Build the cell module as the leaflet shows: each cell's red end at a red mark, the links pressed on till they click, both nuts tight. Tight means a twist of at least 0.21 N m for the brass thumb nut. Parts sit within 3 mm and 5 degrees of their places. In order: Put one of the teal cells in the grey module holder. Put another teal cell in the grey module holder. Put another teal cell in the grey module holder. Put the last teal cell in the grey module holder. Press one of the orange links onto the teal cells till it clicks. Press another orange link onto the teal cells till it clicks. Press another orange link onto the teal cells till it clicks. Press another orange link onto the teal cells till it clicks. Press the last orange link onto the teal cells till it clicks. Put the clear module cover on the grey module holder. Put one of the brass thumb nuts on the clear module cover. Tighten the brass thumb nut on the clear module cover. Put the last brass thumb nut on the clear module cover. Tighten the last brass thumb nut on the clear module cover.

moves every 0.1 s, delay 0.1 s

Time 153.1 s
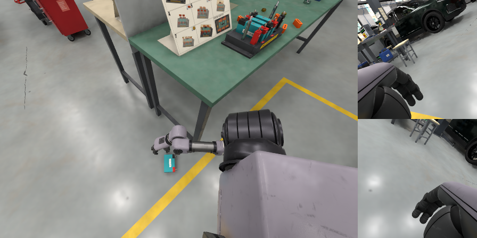C559 R473703314500600495400500495047t515516625i523578626m505578625r489540566l473537560e575647300 L468686170473594519595529491042t515482624i523425625m505425625r487424622l466424609e581624149

R500521500e500521500 L500521500e500521500
R500520500e500521500 L500520500e500520500
R500520500e500520500 L500519500e500520500
R500520500e500521500 L500520500e500520500
R500520500e500520500 L500520500e500520500
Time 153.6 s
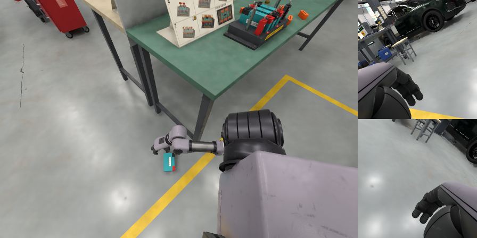C559 R473703314500600495400500495047t515516625i523578626m505578625r489540566l473537560e575647300 L468686170473594519595529491042t515482624i523425625m505425625r487424622l466424609e581624149

R500521500e500521500 L500521500e500521500
R500521500e500521500 L500522500e500521500
R500520500e500520500 L500520500e500520500
R500518500e501520501 L500518500e500519499
R500514500e501519503 L500513500e501518498
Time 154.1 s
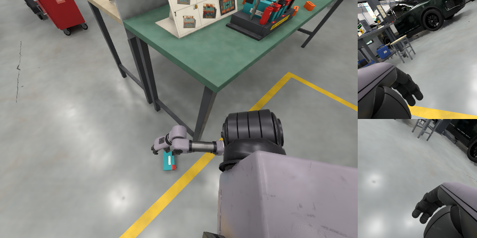C559 R473703314500600495400500495047t515516625i523578626m505578625r489540566l473537560e575647300 L468686170473594519595529491042t515482624i523425625m505425625r487424622l466424609e581624149

R500508500e501513502 L500508500e501512498
hold
hold
R501511501
R502522502t500499500i500501500m500501500
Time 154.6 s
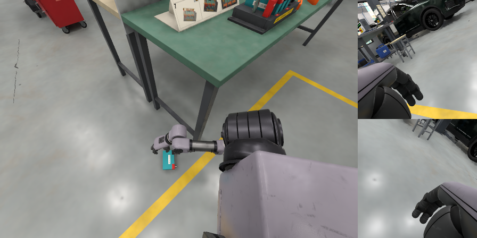C559 R473701314500600495400500495047t515516625i523578626m505578625r489540566l473537560e576647301 L468684170473594519595529491042t515482624i523425625m505425625r487424622l466424609e581623148

R503533503t500495500i500504500m500504500
R504540504t500499500i500501500m500501500
R505545505t500496500i500503500m500503500 L500501500
R505548505t500499500i500501500m500501500 L500501500
R505549505t500495500i500505500m500505500
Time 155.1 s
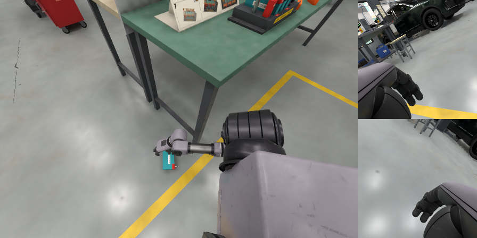C559 R475719316500600494400500495052t515514625i523580626m505580625r489540566l473537560e573648298 L468684170473594519595529491042t515482624i523425625m505425625r487424622l466424609e581623148

R504550505t500493500i501507500m500507500
R505550505t500490500i501510500m500510500
R505549505t500489500i501510500m500511500
R504544504t500489500i501510500m500511500
R504538504t501489499i501509500m500511500
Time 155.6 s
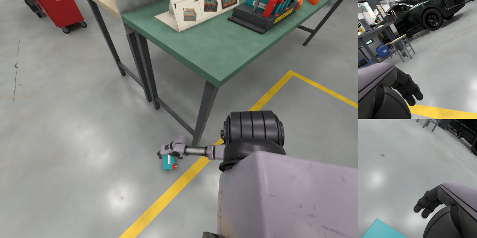C559 R477746318500600494400500495074t514503625i525592626m505592625r489540566l473537560e562652297 L468684170473594519595529491042t515482624i523425625m505425625r487424622l466424609e581623148

R503530504501499499500t501489499i501508500m500510500
R503522503i501505499m500508499
R501511501500500500500i500504499m500504500
hold
hold
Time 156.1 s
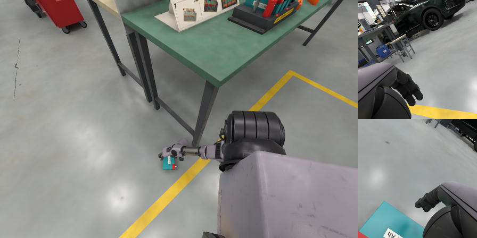C559 R478760320500600495400500495096t515489623i525601626m505606625r489540566l473537560e553654298 L468684170473594519595529491042t515482624i523425625m505425625r487424622l466424609e581623148

hold
hold
hold
hold
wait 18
R500509500
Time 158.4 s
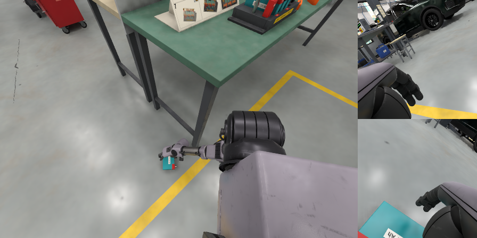C559 R479760320500600495400500495096t515488623i526605625m505606625r489540566l473537560e553654298 L468684170473594519595529491042t515482624i523425625m505425625r487424622l466424609e581623148

R499518500
R498519500
R498516500
R500514500500499499500
R500513500
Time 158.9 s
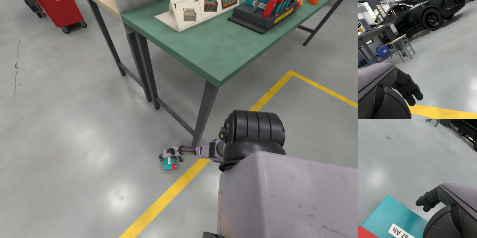C559 R478767320500600495400500495096t515488623i526605625m505606625r489540566l473537560e545655299 L468684170473594519595529491042t515482624i523425625m505425625r487424622l466424609e581623148

R500512501
R500511501
R500507501
hold
hold
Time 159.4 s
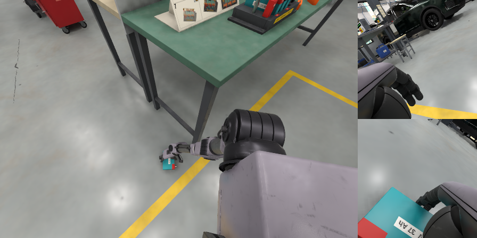C559 R478773320501600495400501494096t515488623i526605625m505606625r489540566l473537560e536655302 L468684170473594519595529491042t515482624i523425625m505425625r487424622l466424609e581623148

Rt500507502i500498501m500498500
Rt500510502i500495501m500495500
Rt500509501i499492501m500492500
Ri500499500m500490500
Rt500505501i500498501m500499500r500500499
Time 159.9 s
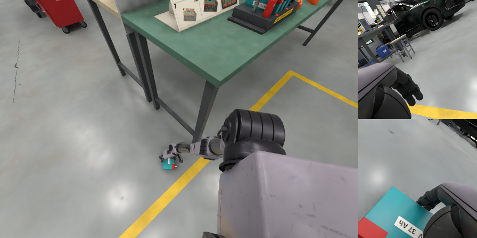C559 R478773320501600495400501494090t515496625i525601625m505601625r489540566l473537560e535655302 L468684170473594519595529491042t515482624i523425625m505425625r487424622l466424609e581623148

Rt500518502i500492502m500495500r500500497l500500498
Rt501531502i499485503m500489501
Rt501533501i499483503m500486501r500500497l500500497
Rt501533499i499482502m500484500r500500497
Rl500500498
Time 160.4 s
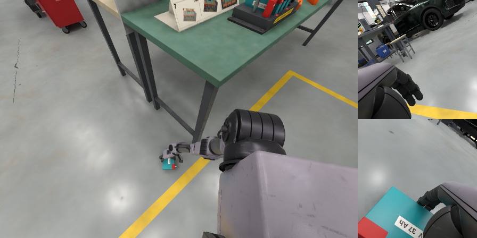C559 R478773320501600495400501494086t515499625i525600626m505599626r489540563l473538557e535655302 L468684170473594519595529491042t515482624i523425625m505425625r487424622l466424609e581623148

Ri499482502r500500497l500500498
Ri499483502l500500498
Rr500501497l500500498
hold
Rr500501498l500501498
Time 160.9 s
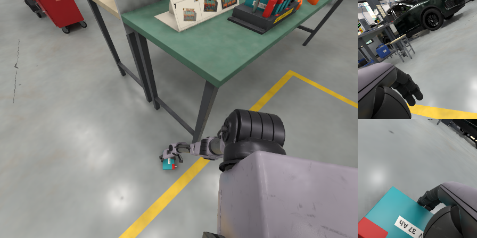C559 R478773320501600495400501494086t515498625i525599626m505599626r488541558l473538554e535655302 L468684170473594519595529491042t515482624i523425625m505425625r487424622l466424609e581623148

hold
Rt502533499r500501498l500501498
R499498500
R499495500
R499492500r500501500l500501499
R499488501
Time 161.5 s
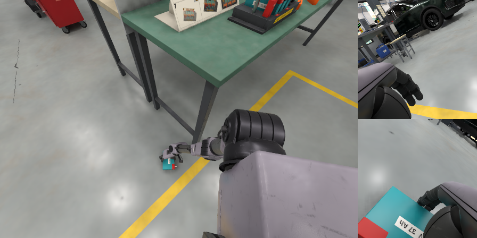C559 R478772320501600495400501494086t515499625i525599626m505599626r488542556l473539551e537655301 L468684170473594519595529491042t515482624i523425625m505425625r487424622l466424609e581623148

R500484502
R500480502
R500486501
hold
R498498501
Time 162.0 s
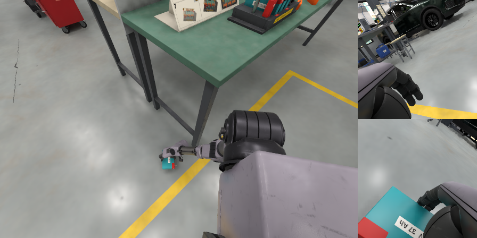C559 R479765320501600495400501494086t515499625i525599626m505599626r488543556l472540551e546655299 L468684170473594519595529491042t515482624i523425625m505425625r487424622l466424609e581623148

hold
R498496502
R497487501500501501500
R494476501500503500500
R490464500500505500500
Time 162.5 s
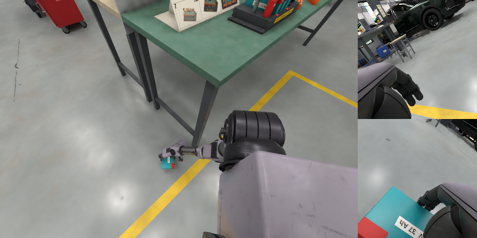C559 R477762320500600494400500495086t515499625i525599626m505599626r488543556l472540551e548655298 L468684170473594519595529491042t515482624i523425625m505425625r487424622l466424609e581623148

R487456500500505500500
R484449500500506501500
R482445500500506501500
R482444500500506500500t504533499l500501500
R483445501500506500500
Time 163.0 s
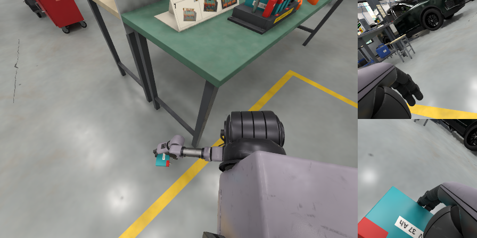C559 R470738319500600495400500505086t515499625i525599626m505599626r488543556l472540551e560653295 L468684170473594519595529491042t515482624i523425625m505425625r487424622l466424609e581623148

R483444501500507500500
R482443500500507500500
R482444500500506501500
R482444500500506501500
R482444500500506500500
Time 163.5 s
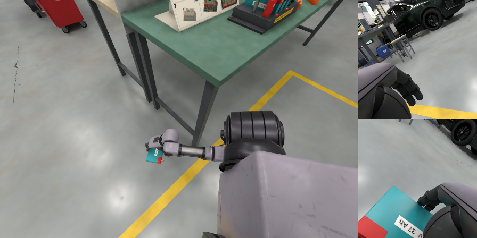C559 R462710319499600495402500517086t516499625i525599626m505599626r488543556l472540551e563653294 L468684170473594519595529491042t515482624i523425625m505425625r487424622l466424609e581623148

R482443500500506500500t501533499i499483502
R482443500500506500500
R482443500500506500500
R482443500500506500500
R482444500500506500500
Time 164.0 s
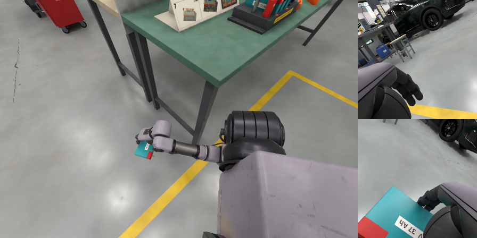C559 R453681319499600495404500529085t515499625i525599626m505599626r488543556l472540551e554655293 L468684170473594519595529491042t515482624i523425625m505425625r487424622l466424609e581623148

R483447500500505500500
R485452500500505500500
R488461500500504500500
R491471500500503500500
R495485500
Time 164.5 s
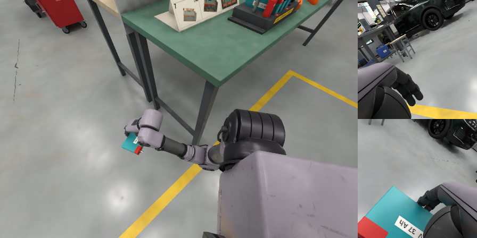C559 R446658319498600495408500538085t515499625i525599626m505599626r488543556l472540551e533656291 L468684170473594519595529491042t515482624i523425625m505425625r487424622l466424609e581623148

hold
hold
R500498501
hold
R499496501 L499498501
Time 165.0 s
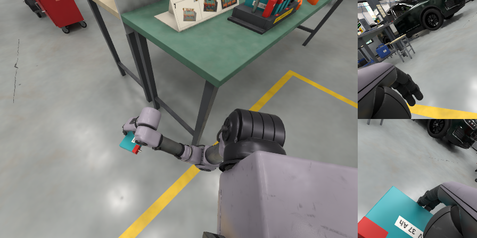C559 R446656319498600495408500539085t515499625i525599626m505599626r488543556l472540551e529656291 L468684170473594519595529491042t515482624i523425625m505425625r487424622l466424609e581623148

R499493501e498495502 L499495501e500495500
R499489501e499491501 L500492500e500491500
R499485501e499487501 L500489500e500487500
R500483500e499485501 L499486501e500485500
R499480500e499482501 L499482501e500483500
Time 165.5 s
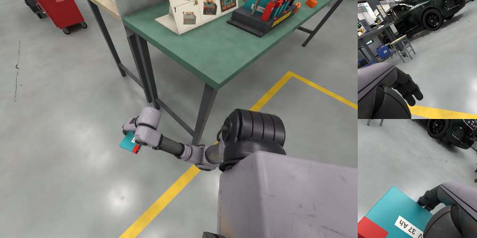C559 R446655319498600495408500538085t515499625i525599626m505599626r488543556l472540551e529657291 L468684169473594519595529491042t515482624i523425625m505425625r487424622l466424609e581624148

R499477501e498479501 L499479501e500480500
R499474501e497478502 L499477500e500478499
R500471501e495478502 L499474500e501477498
R499472500e495478502 L500475501e501477499
R499475500e497479501 L500477501e500479500
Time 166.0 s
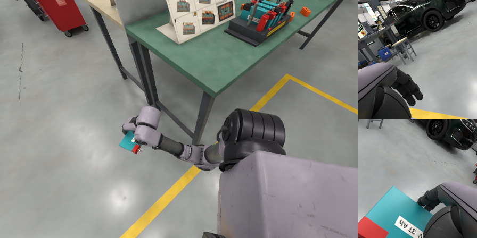C559 R446654319498600495408500538085t515499625i525599626m505599626r488543556l472540551e528657291 L468682169473595519595529491042t515482624i523425625m505425625r487424622l466424609e581624148

R500477500e498479501 L499479501e500480500
R500476501e498479501 L499479500e500480499
R499478501e499479501 L499481500e499480500
R499478501e499479501 L499481501e500480500
R499478500e500479501 L499480501e500480501
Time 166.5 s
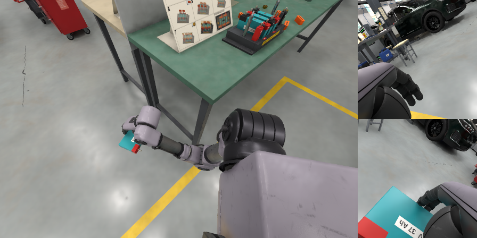C559 R446654319498600495408500538085t515499625i525599626m505599626r488543556l472540551e528657291 L468682169473595519595529491042t515482624i523425625m505425625r487424622l466424609e581623147

R500476500e499479501 L500479501e500479500
R500477500e499478501 L500479500e500479500
R499476501e498479502 L499478500e500479500
R499476501e498478502 L499478501e500479500
R499476501e499478501 L499479501e500479500
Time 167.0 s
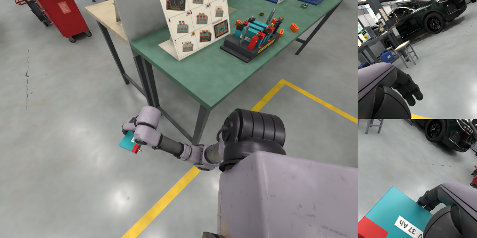C559 R446654319498600495408500538085t515499625i525599626m505599626r488543556l472540551e528657291 L468682169473594519595529491042t515482624i523425625m505425625r487424622l466424609e581623148

R500477501e500478500 L499480501e500479501
R500476500e498478501 L500479500e500478500
R500476500e498479501 L500479500e500478500
R499477500e498479501 L500479500e500479500
R499477501e499479501 L499479501e500479500
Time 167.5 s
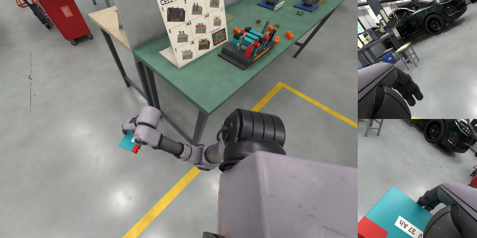C559 R446654319498600495408500538085t515499625i525599626m505599626r488543556l472540551e528657291 L468682169473594519595529491042t515482624i523425625m505425625r487424622l466424609e581623148

R499477501e499479501 L499480501e500480500
R500477501e499479501 L499480501e500480501
R500475500e498478501 L500478501e500478500
R499476500e498478501 L500479500e500479500
R499475500e497478501 L499478500e500478499
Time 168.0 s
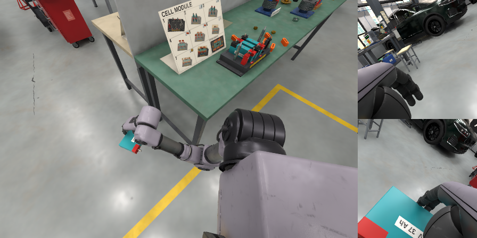C559 R446654319498600495408500538085t515499625i525599626m505599626r488543556l472540551e528657291 L468682170473594519595529491042t515482624i523425625m505425625r487424622l466424609e581623148

R499476501e499478501 L499478500e500478500
R499476501e499478501 L499478501e500478500
R500476501e499478501 L500478501e500478500
R500477500t503533499i499483502m499484499e499479501 L500480501e500479501
R500477500e499479501 L500480500e500480500
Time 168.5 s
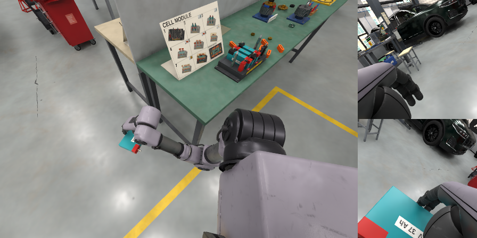C559 R446654319498600495408500538085t515499625i525599626m505599626r488543556l472540551e528657291 L468682170473594519595529491042t515482624i523425625m505425625r487424622l466424609e581623148

R499477500e498479501 L499479500e500479500
R499475501e498478501 L499478500e500479499
R499476501e498478501 L499479501e500479500
R500475501e499478501 L500478501e500478500
R500477500e499478501 L500479501e500479501
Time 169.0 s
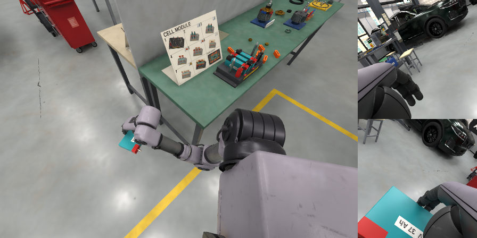C559 R445654319498600495408500538085t516499625i525599626m505599626r488543556l472540551e528657291 L468682170473594519595529491042t515482624i523425625m505425625r487424622l466424609e581624147

R500478500e499479501 L500480500e500480500
R499477500e498479501 L499479500e500479500
R499476501e498478501 L499479500e500479500
R499478501e499479501 L499481501e500480501
R500480501e501479500 L500483501e499481502
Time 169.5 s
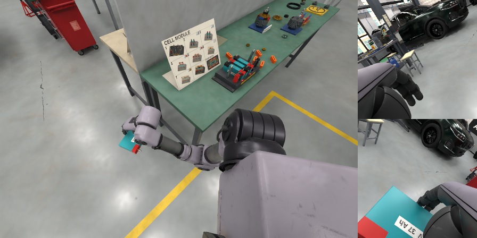C559 R445654319498600495408500538085t516499625i525599626m505599626r488543556l472540551e528657291 L468683169473594519595529491042t515482624i523425625m505425625r487424622l466424609e581623148

R500484500e503481500 L500486501e499483502
R500487500e501486500 L500490500e499487501
R500491500e501493500 L499494500e500493500
hold
hold
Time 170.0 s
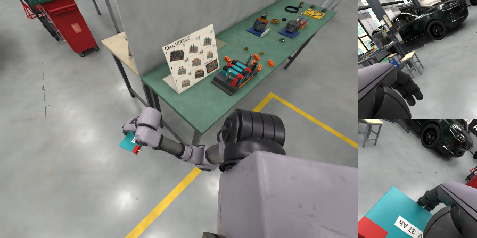C559 R446656319498600495408500538085t516499625i525599626m505599626r488543556l472540551e530656291 L468684170473594519595529491042t515482624i523425625m505425625r487424622l466424609e581623148

L500499501
hold
hold
hold
B497499500
B491497501
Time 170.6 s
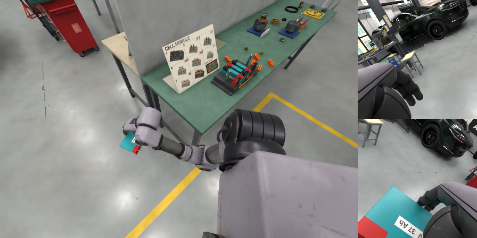C559 R446656319498600495408500538085t516499625i525599626m505599626r488543556l472540551e529656291 L468684170473594519595529491042t515482624i523425625m505425625r487424622l466424609e581623148

B484495503
B477493504
B469491505
B462489506
B457487507
